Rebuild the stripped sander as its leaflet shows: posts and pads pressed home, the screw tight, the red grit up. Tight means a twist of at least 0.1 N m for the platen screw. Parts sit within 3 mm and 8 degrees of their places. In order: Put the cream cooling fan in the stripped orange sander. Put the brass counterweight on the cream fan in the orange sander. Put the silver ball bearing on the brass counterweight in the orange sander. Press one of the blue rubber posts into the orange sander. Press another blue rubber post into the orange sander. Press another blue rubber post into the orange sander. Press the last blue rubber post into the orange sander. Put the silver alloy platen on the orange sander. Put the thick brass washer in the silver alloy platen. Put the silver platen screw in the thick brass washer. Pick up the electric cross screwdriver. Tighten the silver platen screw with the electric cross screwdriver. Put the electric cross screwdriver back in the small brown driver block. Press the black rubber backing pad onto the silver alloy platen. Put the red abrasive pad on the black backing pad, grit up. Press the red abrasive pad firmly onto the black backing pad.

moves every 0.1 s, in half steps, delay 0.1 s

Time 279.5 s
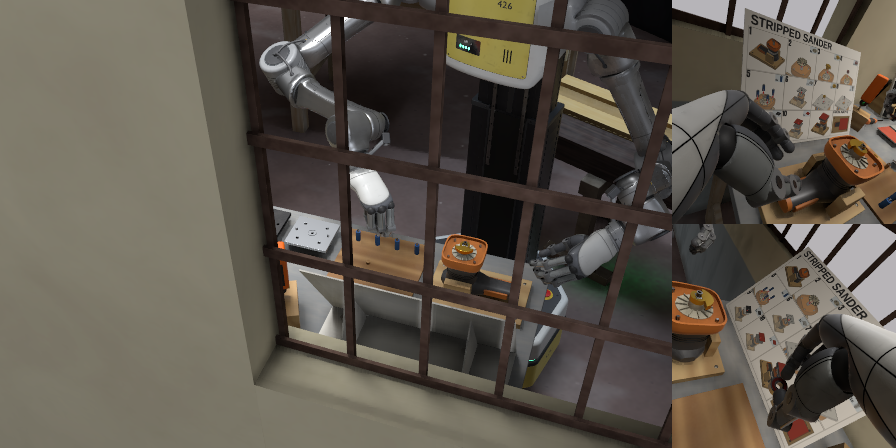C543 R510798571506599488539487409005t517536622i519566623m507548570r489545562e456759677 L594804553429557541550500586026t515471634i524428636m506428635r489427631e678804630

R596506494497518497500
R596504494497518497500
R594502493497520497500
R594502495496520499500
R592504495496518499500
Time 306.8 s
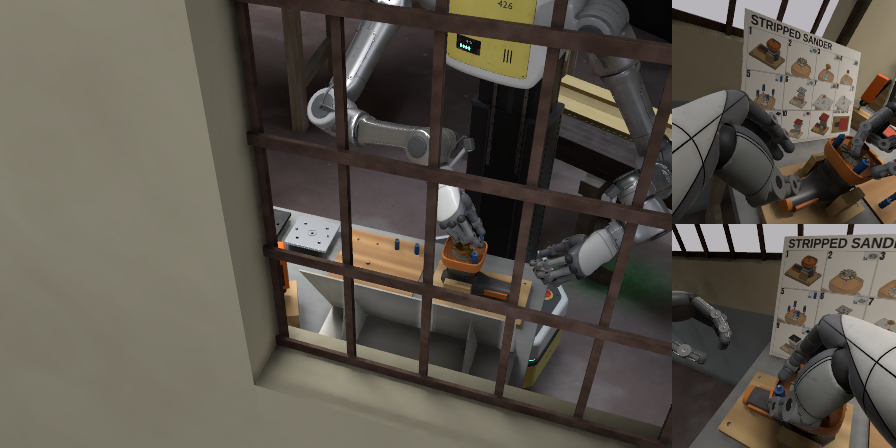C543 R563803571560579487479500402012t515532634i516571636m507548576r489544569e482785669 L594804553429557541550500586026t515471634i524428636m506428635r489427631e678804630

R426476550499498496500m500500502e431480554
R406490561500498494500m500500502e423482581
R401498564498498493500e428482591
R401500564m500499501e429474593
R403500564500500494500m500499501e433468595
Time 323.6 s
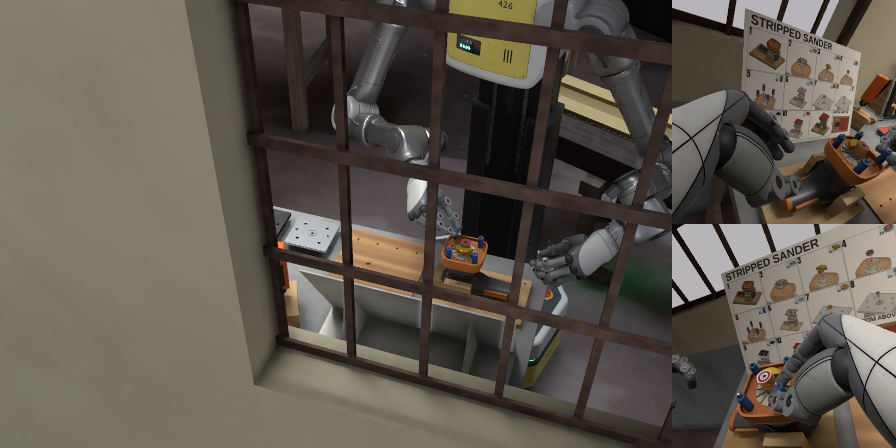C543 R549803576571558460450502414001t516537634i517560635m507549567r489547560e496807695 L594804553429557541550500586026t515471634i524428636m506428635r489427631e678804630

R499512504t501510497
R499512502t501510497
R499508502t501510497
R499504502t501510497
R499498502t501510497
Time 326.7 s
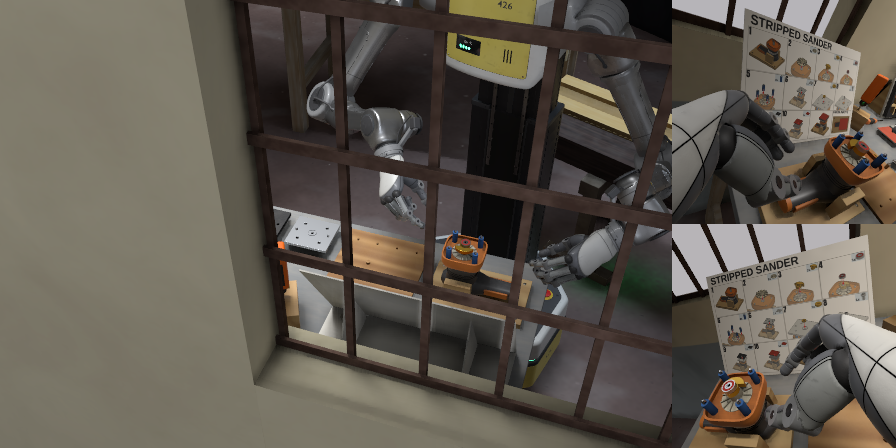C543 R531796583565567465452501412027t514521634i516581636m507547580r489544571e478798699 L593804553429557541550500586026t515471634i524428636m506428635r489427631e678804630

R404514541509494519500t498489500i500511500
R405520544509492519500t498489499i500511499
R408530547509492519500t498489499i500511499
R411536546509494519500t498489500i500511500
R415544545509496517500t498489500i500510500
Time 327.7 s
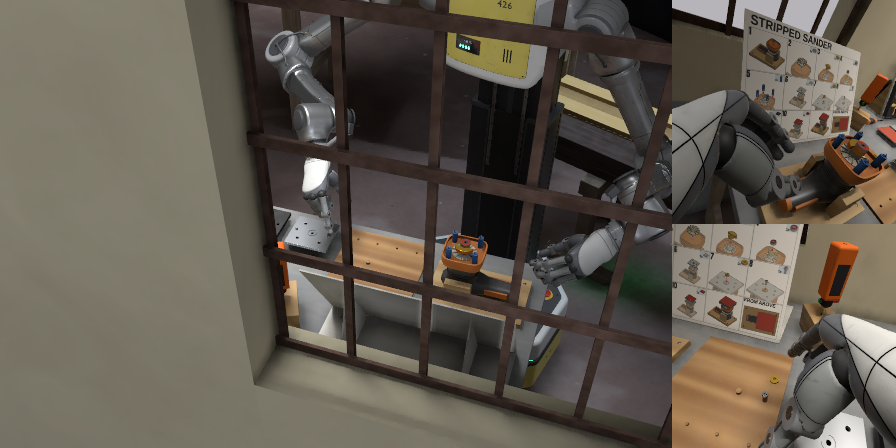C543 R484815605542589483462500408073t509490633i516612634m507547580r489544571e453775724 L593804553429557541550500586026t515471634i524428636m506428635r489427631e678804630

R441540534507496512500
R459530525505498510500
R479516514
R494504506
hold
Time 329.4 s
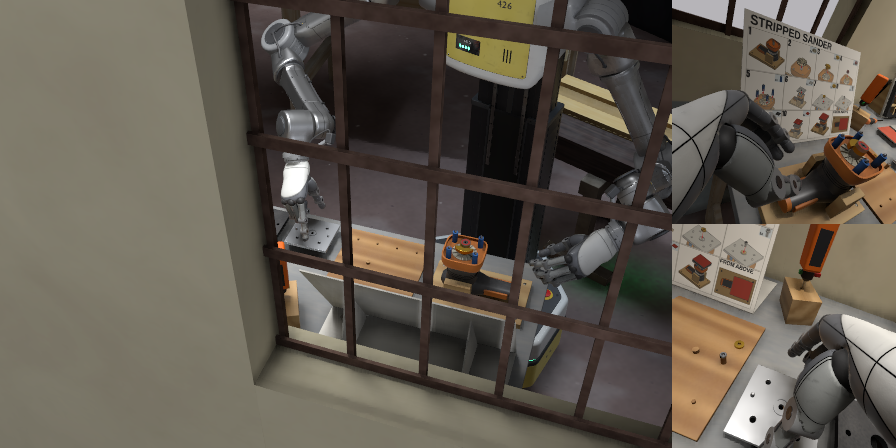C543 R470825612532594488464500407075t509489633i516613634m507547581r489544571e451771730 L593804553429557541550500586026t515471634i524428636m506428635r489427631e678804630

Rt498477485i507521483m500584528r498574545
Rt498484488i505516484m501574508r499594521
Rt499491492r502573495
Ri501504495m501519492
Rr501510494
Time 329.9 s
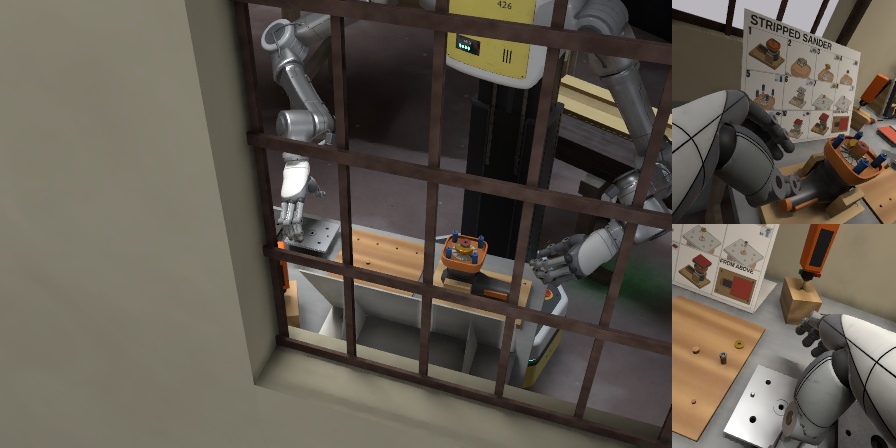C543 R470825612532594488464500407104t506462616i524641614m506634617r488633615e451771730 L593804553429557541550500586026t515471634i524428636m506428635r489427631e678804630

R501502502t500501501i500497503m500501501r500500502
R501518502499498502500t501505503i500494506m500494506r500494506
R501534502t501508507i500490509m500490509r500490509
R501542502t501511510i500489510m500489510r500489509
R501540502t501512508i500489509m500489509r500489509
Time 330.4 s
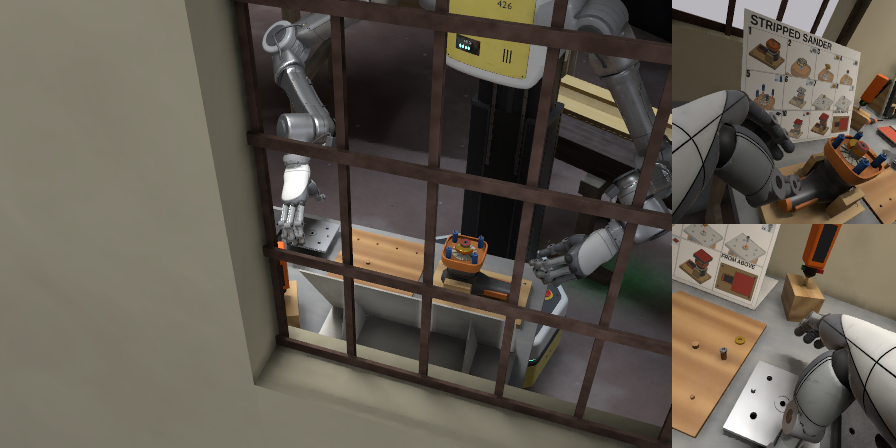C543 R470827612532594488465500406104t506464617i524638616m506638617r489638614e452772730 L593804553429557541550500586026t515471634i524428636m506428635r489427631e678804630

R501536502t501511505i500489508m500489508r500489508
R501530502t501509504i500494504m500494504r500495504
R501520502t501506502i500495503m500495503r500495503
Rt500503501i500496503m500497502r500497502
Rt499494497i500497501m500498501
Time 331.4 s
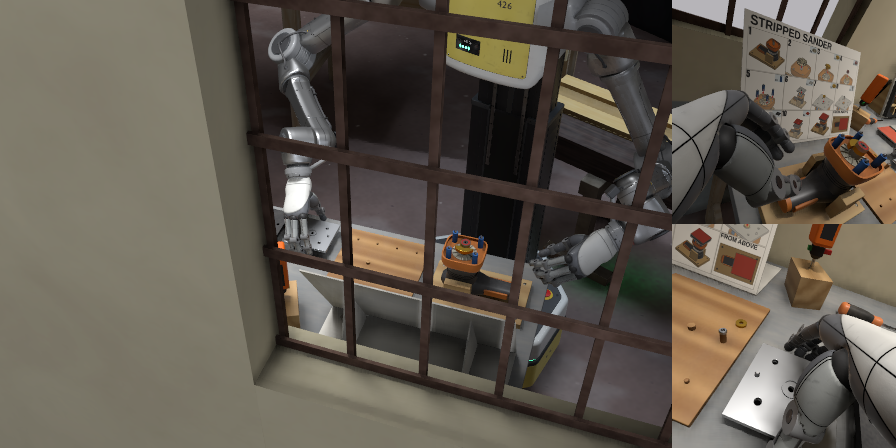C543 R470837612532594488465500406104t508483628i525617632m506617633r489617629e455777730 L593804553429557541550500586026t515471634i524428636m506428635r489427631e678804630

Rt500504503i500494503m500495502r500494501
Rt501505503m500495501r500495500
Rt501506503i500496501m500495500r500495500
Rt501505503i500496501m500496500r500495500
Rt501505502i500495500m500495500r500494500
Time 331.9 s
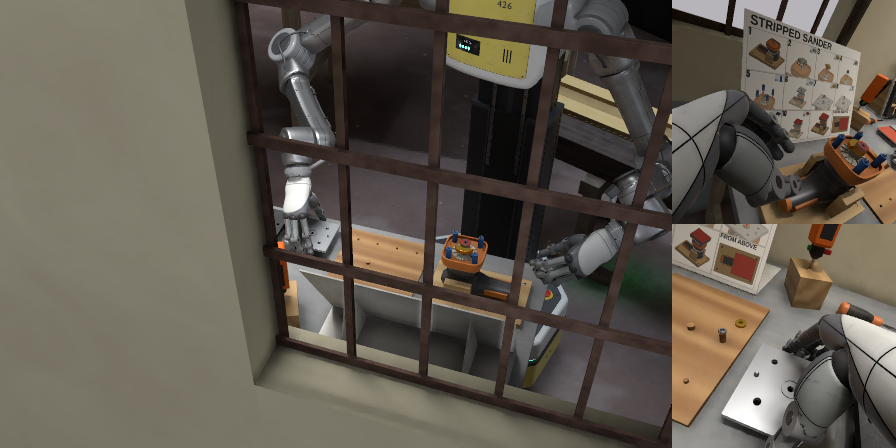C543 R470837612532594488465500406104t508487631i525611635m506609635r489608631e455777730 L593804553429557541550500586026t515471634i524428636m506428635r489427631e678804630

Rt501505501i500495500m500495500r500495500
Rt500501501i500501500m500495500r500495500
Rm500495500r500500501
Rt497488495i500493501m500498500r500498500
Rt497504501i499483502m500494500r500496500
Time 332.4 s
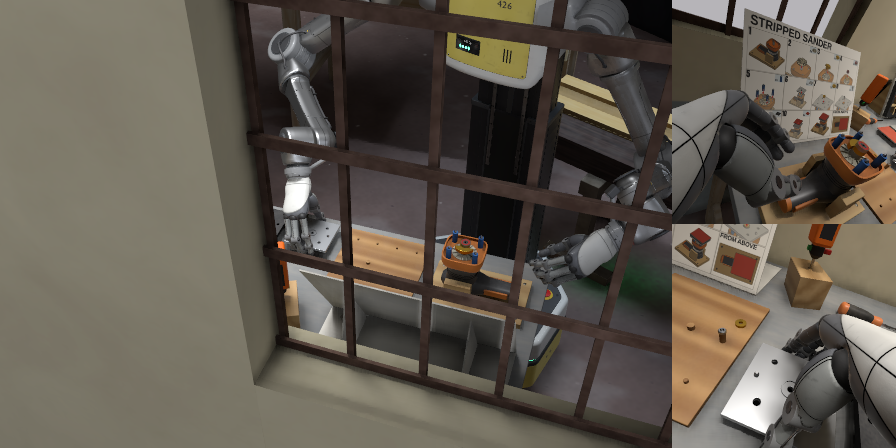C543 R470837612532594488465500406102t509489633i525609635m506603635r489603631e455777730 L593804553429557541550500586026t515471634i524428636m506428635r489427631e678804630

Rt497523504i499475501m500489499r500495500
Rt498535506i499470497m500480498r500493500
Rt500543501i498470496m500482498r500493500
Rt500543501i498469496r500494500
Rt501545500i497469495r500493500
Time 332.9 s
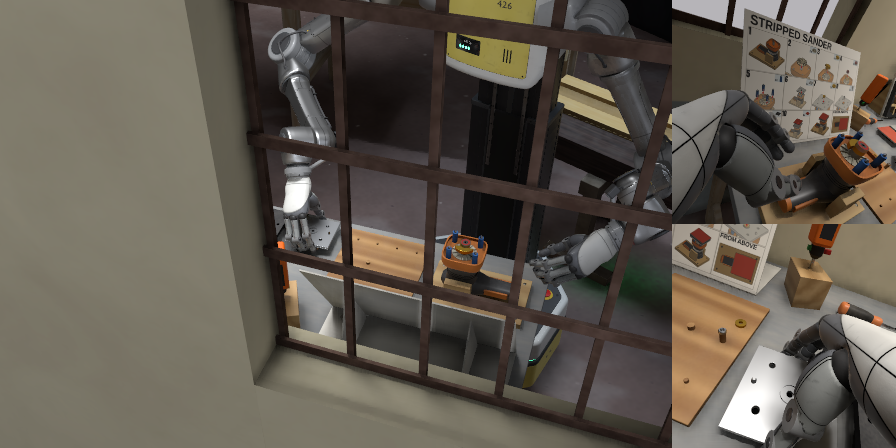C543 R470837612532594488465500406086t509489633i526595636m506588634r489595631e455777730 L593804553429557541550500586026t515471634i524428636m506428635r489427631e678804630

Rt500544500i498473496r500493500
Rt500542501i498473497m500495500
R502494501t500542500r500494500
R502490501t500542500m500496500
R499486502t499542501
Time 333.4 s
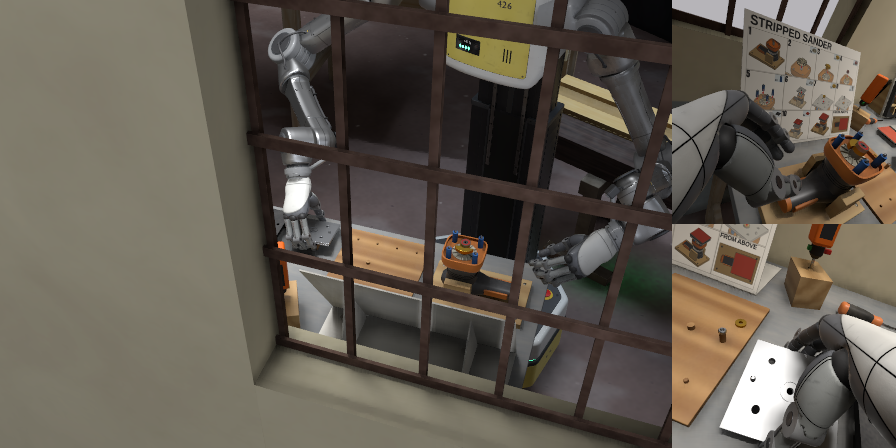C543 R470837612532594488465500406082t509490632i526591634m506584634r489591631e455777730 L593804553429557541550500586026t515471634i524428636m506428635r489427631e678804630

R499484502t499542501
R501482502t499542501
R501480502t499542501
Rt499542501
Rt499542501
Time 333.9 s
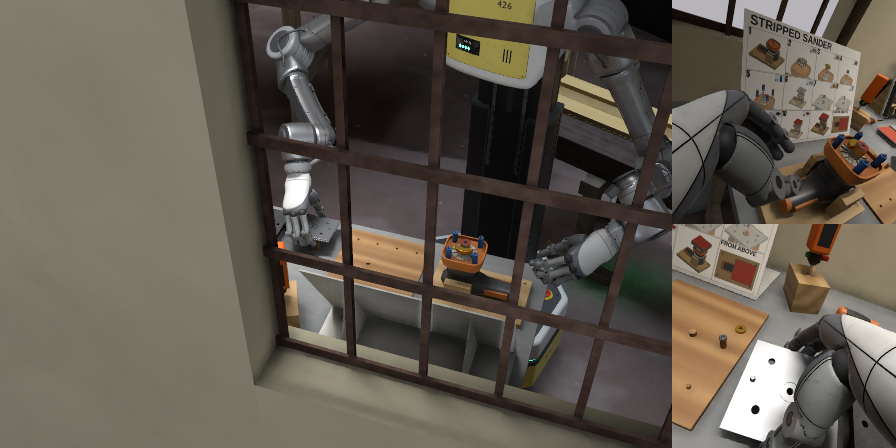C543 R470834612532594488465500406082t509490632i526591634m506584634r489591631e454775730 L593804553429557541550500586026t515471634i524428636m506428635r489427631e678804630

Rt498542501
Rt498541501
R502498501t498541501
R501500496t498542501
R500506492t498542501
R499510491t498542501
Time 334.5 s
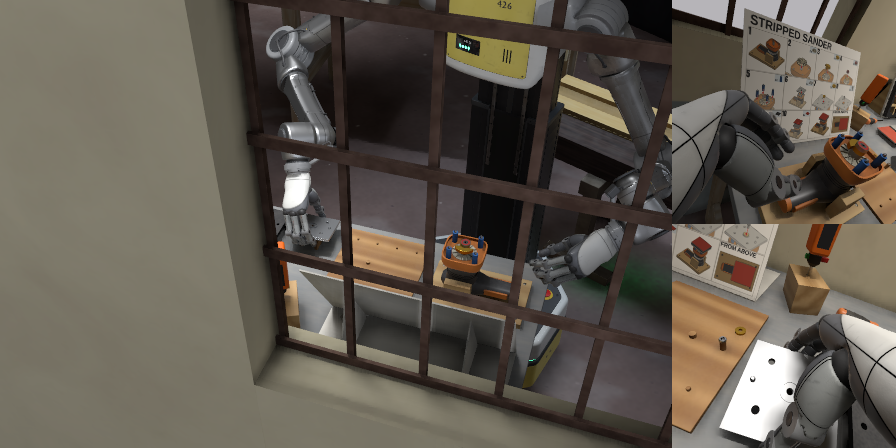C543 R470834612532594488465500406082t509490632i526591634m506584634r489591631e454775730 L593804553429557541550500586026t515471634i524428636m506428635r489427631e678804630

R499510496t498542500
R500508500t497542500
R501510502t497531502i498480499m500497500r500496500
Rt499510502i499493500m500499500r500499500
Rt500499500i500500501m500501500r500501500
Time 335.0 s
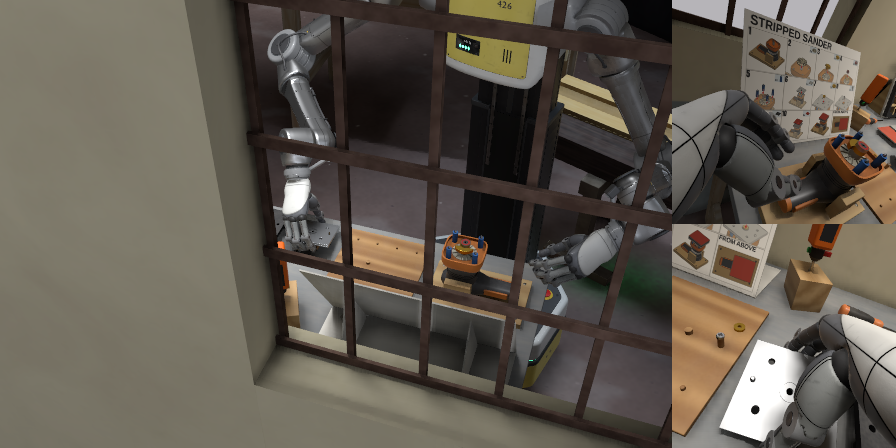C543 R470837610532594488465500406082t509490632i526592635m506584634r489591631e455777728 L593804553429557541550500586026t515471634i524428636m506428635r489427631e678804630

Ri500501500
Rt500501500m500501500r500501500
Rt500501501m500501500r500501500
Rt500499500i500501500m500503500r500503500
Rr500503500
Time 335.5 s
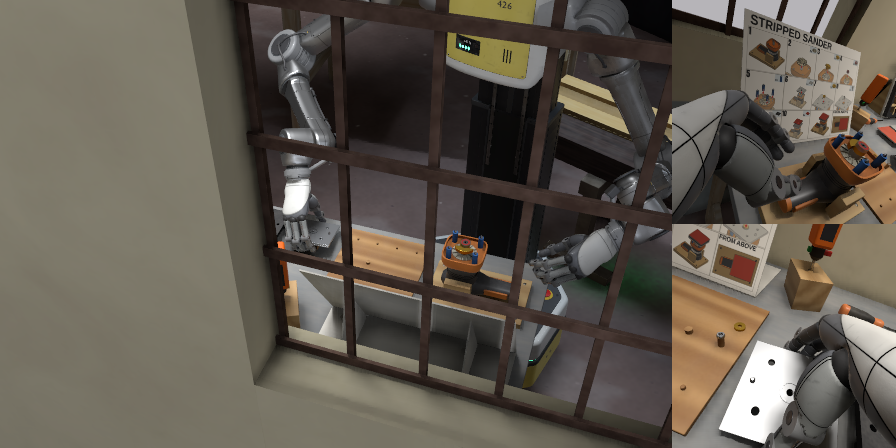C543 R470837610532594488465500406088t508486631i526594635m506586634r489593631e455777728 L593804553429557541550500586026t515471634i524428636m506428635r489427631e678804630

Rt500499500i500503500m500503500r500504500
Rt500498499i500510500m500510500r500509500
Rt500500499i499512500m500513500r500511500
Ri499512500m500515501r500509500
Ri499504500m500513500r500505500
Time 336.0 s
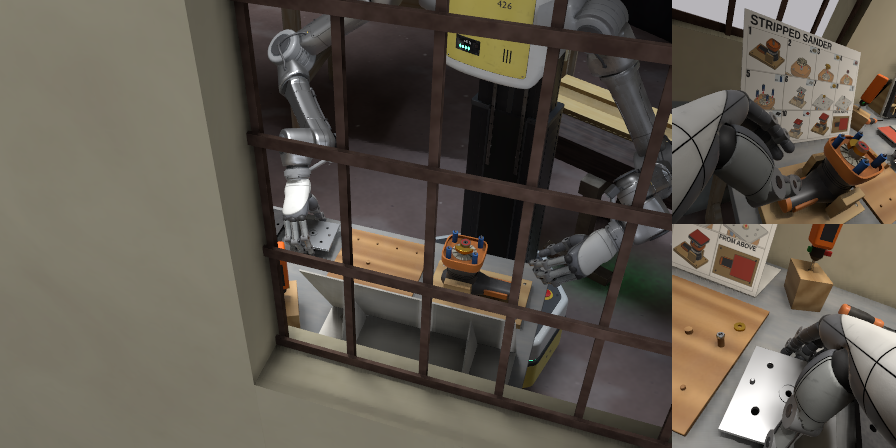C543 R470837610532594488465500406104t508483630i525606635m506599635r489604631e455777728 L593804553429557541550500586026t515471634i524428636m506428635r489427631e678804630

Rt500500498i500502500m500513500r500505500
Rt500494495i500504500r500508500
Rt499487493i500508498m500508498r500510498
Rt498485494i500507497m500506497r500509497
Rt499495499r500505497
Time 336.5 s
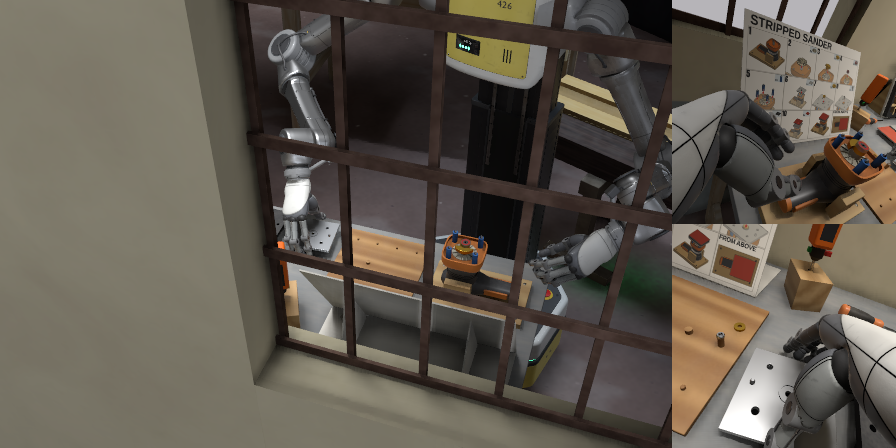C543 R470837610532594488465500406104t507474624i525615634m506616634r489616630e455777728 L593804553429557541550500586026t515471634i524428636m506428635r489427631e678804630

Rt500502502
Rt501507503
Rt501506502
Rt501504501
Rt500503501
Rt500503501
Rt500503501
Rt500503501
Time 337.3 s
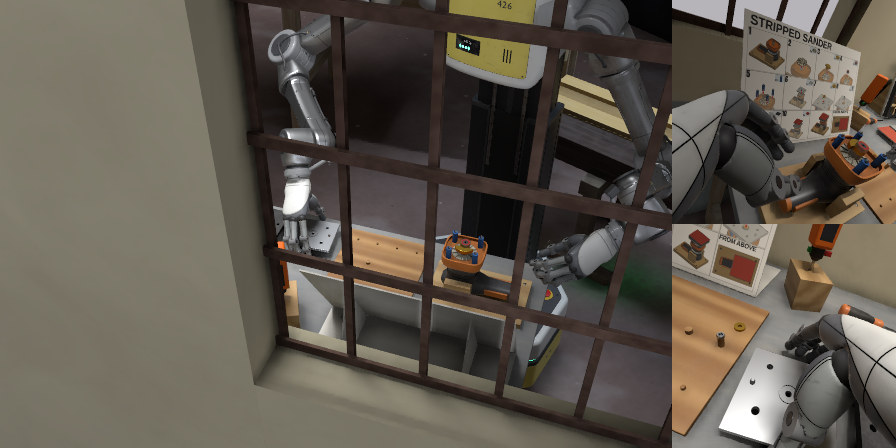C543 R470837610532594488465500406104t508479627i525618632m506619632r489619628e455777728 L593804553429557541550500586026t515471634i524428636m506428635r489427631e678804630

hold
R501498502501496504500t500503502
R501496502503494509500
R503496503505494512500
R503496505505494512500
R503496505503494511500
R503496505503494511500
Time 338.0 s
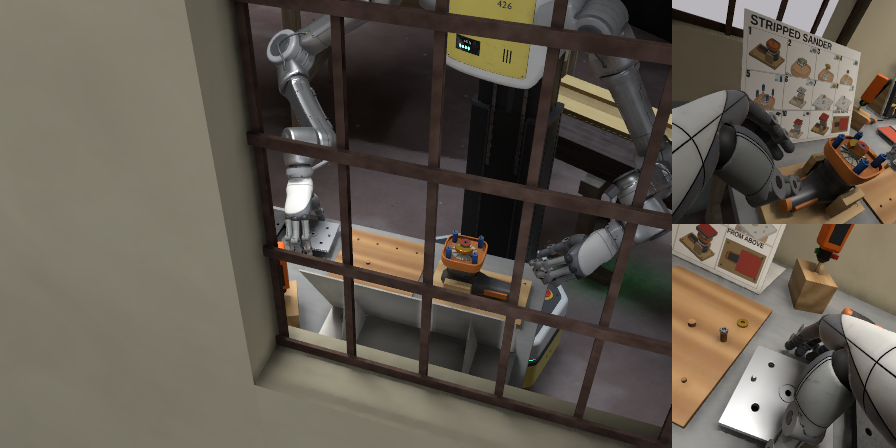C543 R470837611525596492469500405104t508484630i525618632m506619632r489619628e454776727 L593804553429557541550500586026t515471634i524428636m506428635r489427631e678804630

R503496503503494511500
R503498503503494509500
R501498502502496507500
R501498502
hold
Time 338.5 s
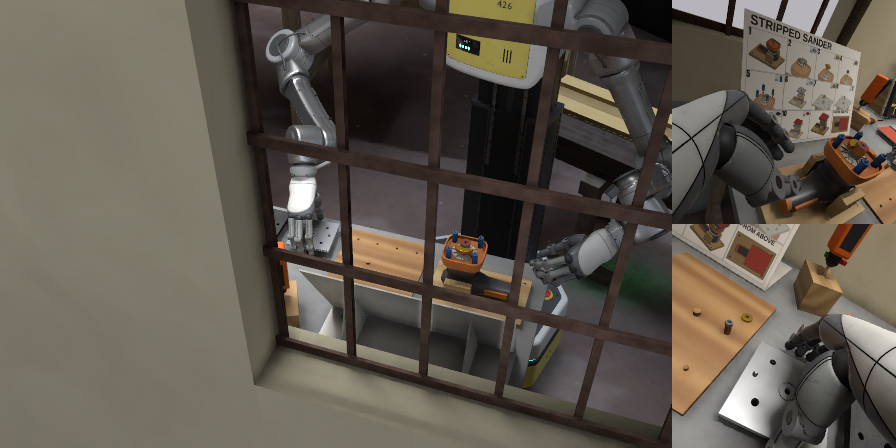C543 R470837612517598495474499404104t508484630i525618632m506619632r489619628e454776726 L593804553429557541550500586026t515471634i524428636m506428635r489427631e678804630

Rt500502501i500499501m500498501r500499501
Rt501505503i500495503m500495503r500496503
Ri500494503m500495503r500495503
Rt501505502i500493503m500495502r500494502
Rt501506502i500494502m500494501r500494501
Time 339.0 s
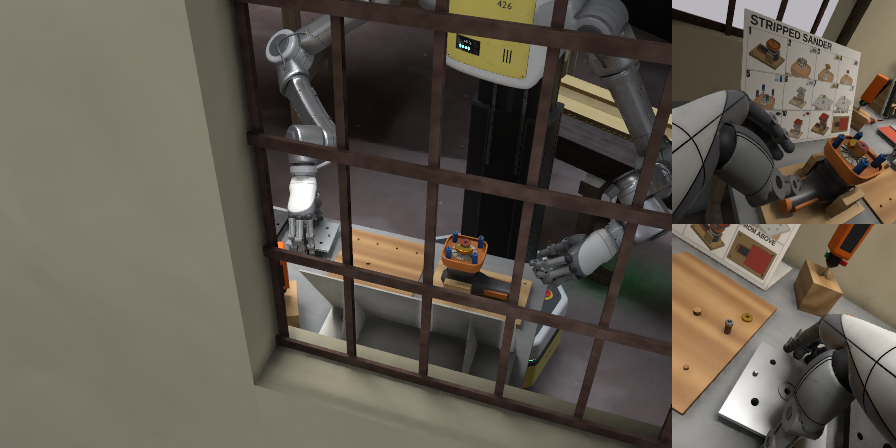C543 R470837612517598495474499404104t508488632i525613635m506614635r489615631e454776726 L593804553429557541550500586026t515471634i524428636m506428635r489427631e678804630

Rt501505501m500494500r500495500
Rt500501500i500496500m500495500r500495500
Rt500498499m500495500r500495500
Ri500503499m500495500r500494500
Rm500495500r500494500
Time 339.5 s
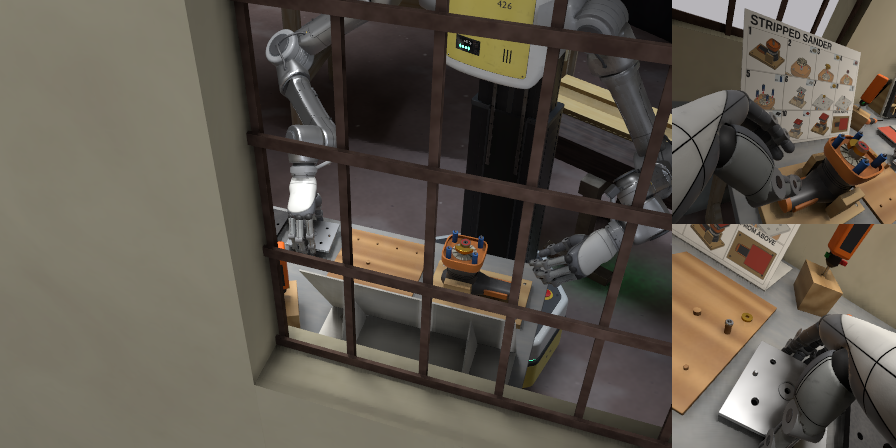C543 R470837612517598495474499404101t509490633i525607636m506606635r489607631e454776726 L593804553429557541550500586026t515471634i524428636m506428635r489427631e678804630

Rt501508502i500497500m500499500
Rt501518504i499490502m500499501
Rt501526504i499486502m500496500r500497501
Rt501526503i499488502m500493500r500495501
R501496502t500524503m500492500
R501492502t500523502
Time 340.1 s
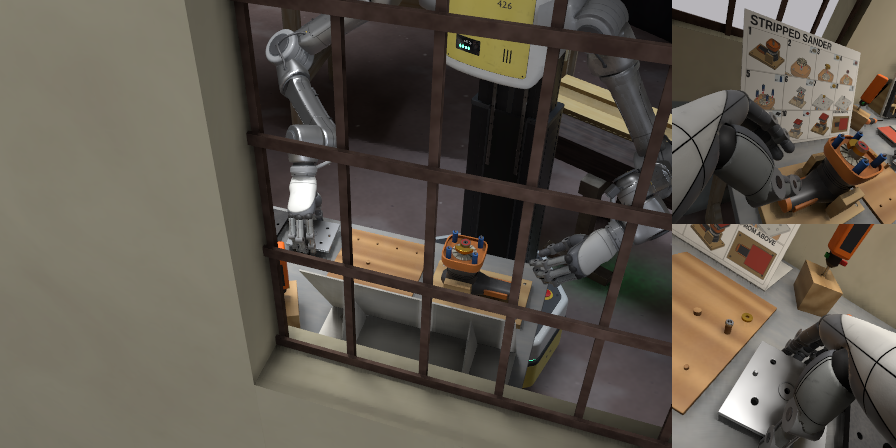C543 R470836612517598495474500404096t509494634i525605636m506605635r489605631e454776726 L593804553429557541550500586026t515471634i524428636m506428635r489427631e678804630

R500488500t500523502
R500484500t500523502
R501482502t499523502
R501482502t499523502
R500484500t499523502
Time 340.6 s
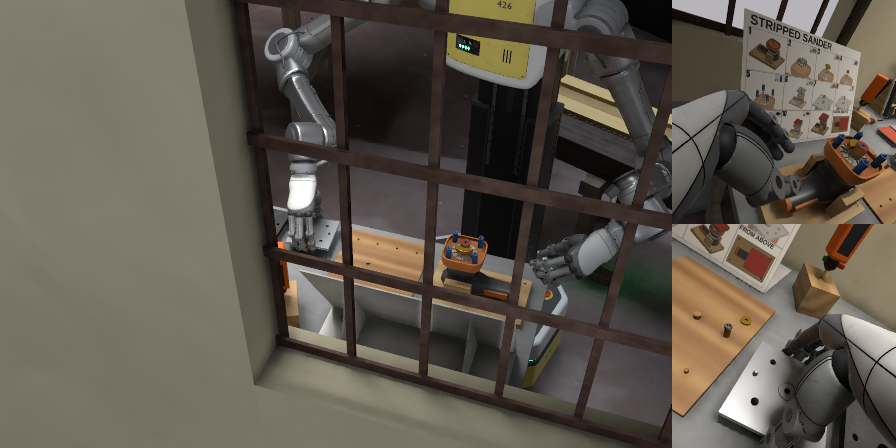C543 R470834612517598495474500404096t509494634i525605636m506605635r489605631e453775726 L593804553429557541550500586026t515471634i524428636m506428635r489427631e678804630

R500490500t499523502
Rt499523502
Rt499523502i500488501
R501496502t498523502
R504476501t498523502e489482495
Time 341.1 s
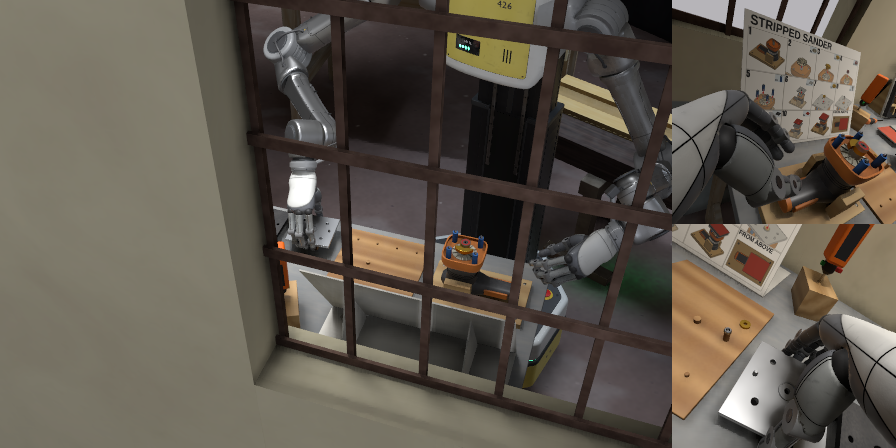C543 R470833612517598495474499404095t509494634i525605636m506605635r489605631e453774726 L593804553429557541550500586026t515471634i524428636m506428635r489427631e678804630

R507450498t498523502i500489502
R529432486t498523502
R557430471502502501500t498523502
R574432462500504500500t498523502
R580434458500504500500t498523502
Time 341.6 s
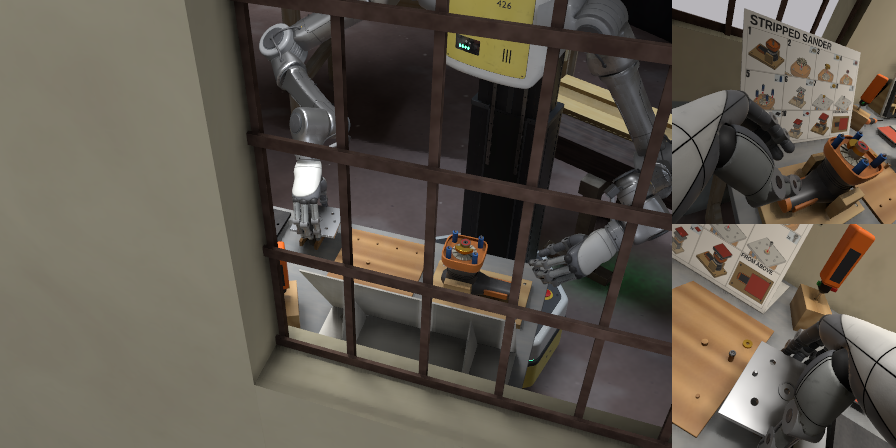C543 R474823610517598495473499404095t509494633i525605636m506605635r489605631e450770722 L593804553429557541550500586026t515471634i524428636m506428635r489427631e678804630

R580438458500504500500t498523502
R582438458500504500500t498523502i499489501
R584440457t497523502
R584442457500502500500t497523502e521500406
R587450456500504500500t497523502e527500404
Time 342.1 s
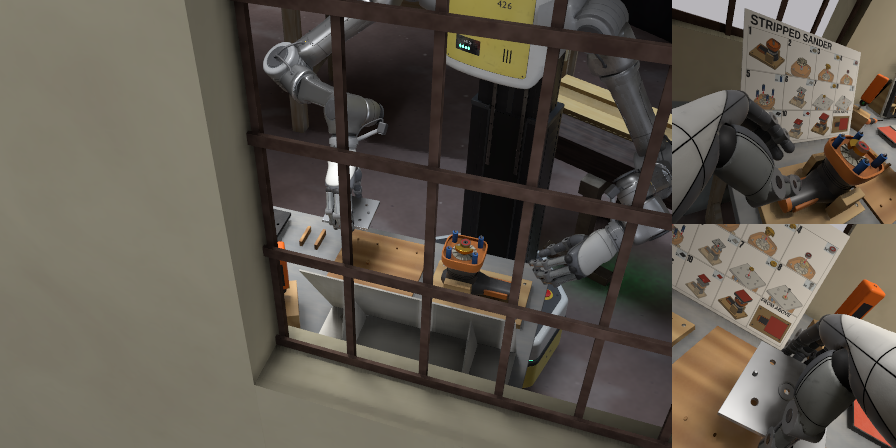C543 R497806598516598494469499405095t509494633i525605636m506605635r489605631e454774702 L593804553429557541550500586026t515471634i524428636m506428635r489427631e678804630

R589458454t497523502e536502402
R592470453t497523502e546504403
R592476451t497523502e552504405
R594486452500500500500t497523502e559506411
R594494452498502499500t497523502e564506415
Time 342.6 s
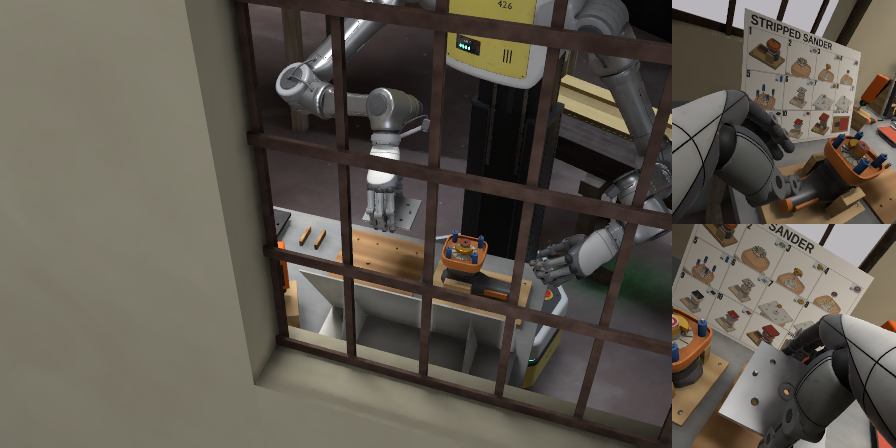C543 R518797587516599494467500405095t509494633i525605636m506605635r489605631e465774678 L594804553429557541550500586026t515471634i524428636m506428635r489427631e678804630

R594500452t497523502e568504423
R594502452t497522502r501494501e571502426
R592502453t496522502e574498431
R589504456t496522502r501495501e571496438
R572500464t496523502e561494452
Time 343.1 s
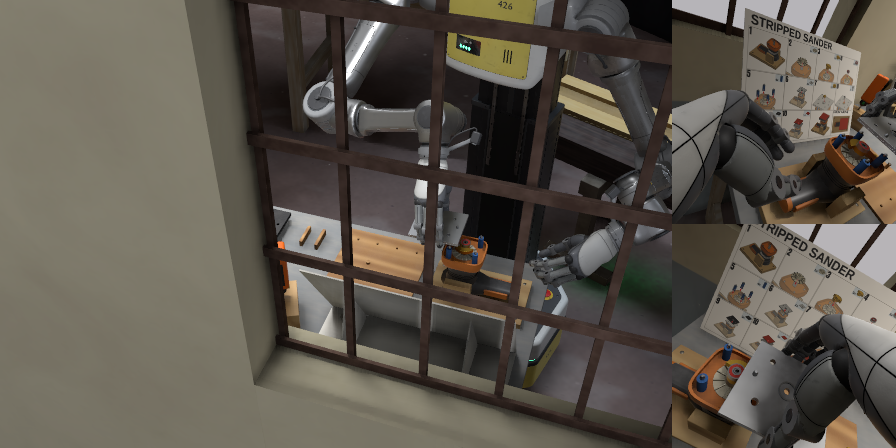C543 R545797572516598494466500406095t509493633i525605636m506605635r489605631e483775658 L594804553429557541550500586026t515471634i524428636m506428635r489427631e678804630

R552500474t496522502e544496465
R529498488t496522502r500496500e525498480
Rt496522502e511498493
Rt496522502m501493500
Rt496522502r500495501
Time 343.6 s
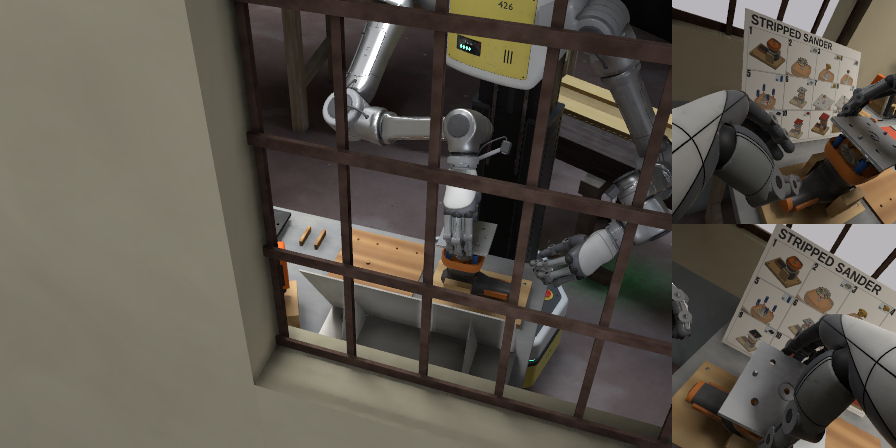C543 R557798566516598493467499406095t509493633i525605636m506605635r489605631e493774650 L594804553429557541550500586026t515471634i524428636m506428635r489427631e678804630

Rt496522502
Rt496522502
Rt496522502
R497498503t496522502r500496500
Rt496522502
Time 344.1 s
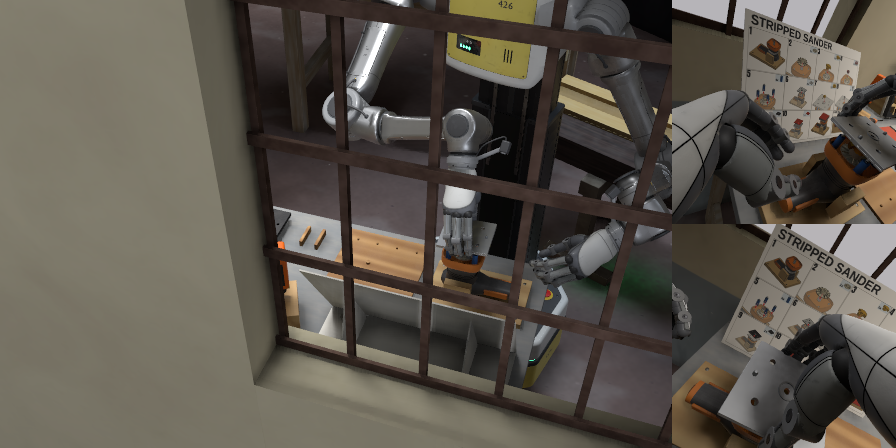C543 R557798566516598493467499406095t509493633i525605636m507605635r489605632e493774650 L594804553429557541550500586026t515471634i524428636m506428635r489427631e678804630

Rt496522502
R499496504t496522502r500495501
Rt496522502m499492500
R499500504502502501500t496522502
R501510502503504503500t496522502
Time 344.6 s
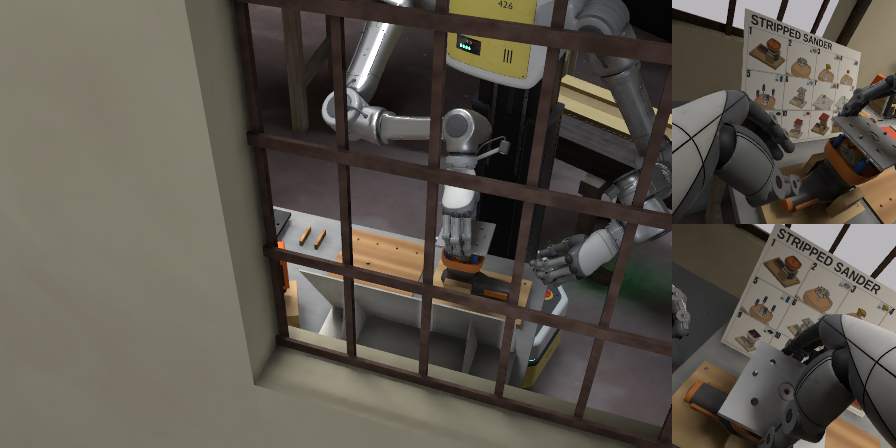C543 R556798566516598493467499406095t509493633i525605636m507605635r489605632e492774651 L594804553429557541550500586026t515471634i524428636m506428635r489427631e678804630

R501516502503504505500t496522502r500496500
R501514502t496522502
R501510504t496522502
R499506504t495522502r500495501
R499504504t495522502
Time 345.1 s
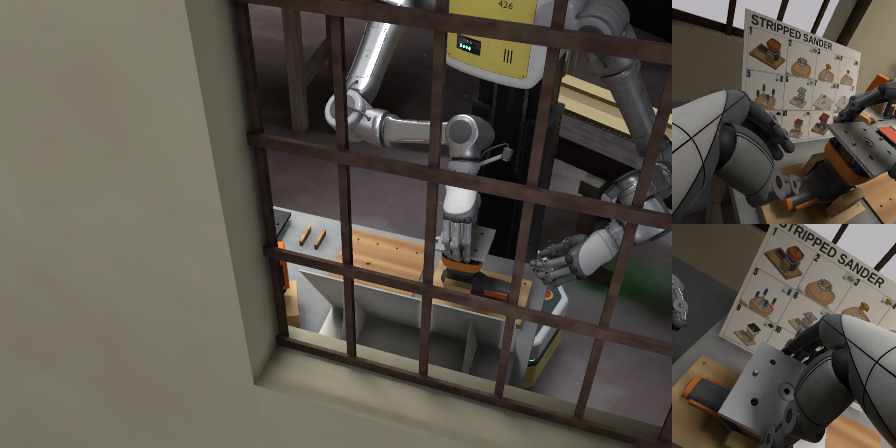C543 R557802566514599495465500406095t509493633i525605636m506605635r489605631e494775651 L594804553429557541550500586026t515471634i524428636m506428635r489427631e678804630

Rt495522502
Rt495522502r500496500
Rt495522502
Rt495522502
R499500502t497512501i500494501m500496500r500498500
Rt500501500i500499500m500499500r500500501
Rt500499500i500501500m500501500r500501500
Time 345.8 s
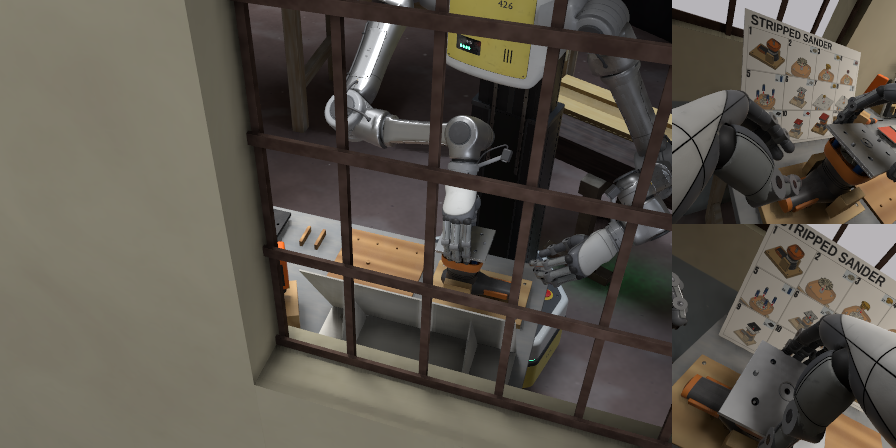C543 R556802566514599494465500406096t509493633i525605636m506605635r489605631e494776651 L594804553429557541550500586026t515471634i524428636m506428635r489427631e678804630

hold
Rt500500501i500501500m500501500r500501500
Ri500501500m500502500r500502500
Rt500497499i500504500m500505500r500505500
Rt499493497i500508498m500509498r500509498
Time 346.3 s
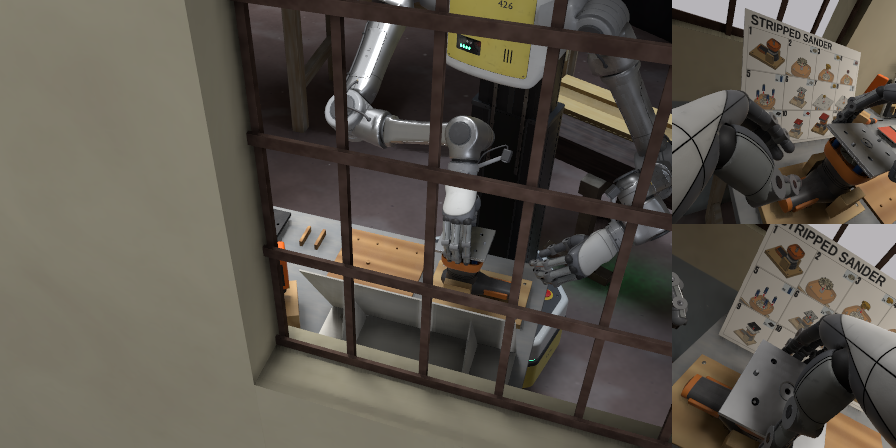C543 R556802566514599495465500406102t509490633i525607635m506607635r489607632e494776651 L594804553429557541550500586026t515471634i524428636m506428635r489427631e678804630

Rt499493496i500507497m500508498r500509498
Rt500497498
Rt500501500i500505497m500502499
hold
R499490504
R499474504
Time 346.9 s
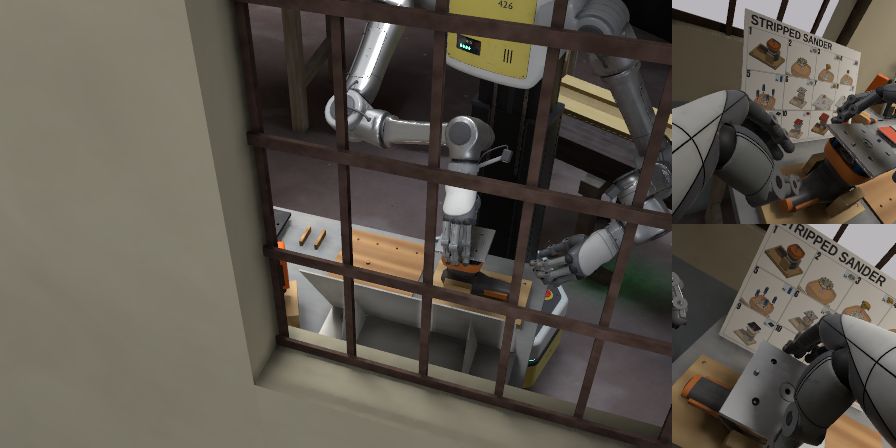C543 R556802566514599495465500406104t508485631i525612635m506616633r489617630e494776651 L594804553429557541550500586026t515471634i524428636m506428635r489427631e678804630

R499458502
R501446502e492468479
R501444504e483452474
R499452502e480450477
R499468502e490466484
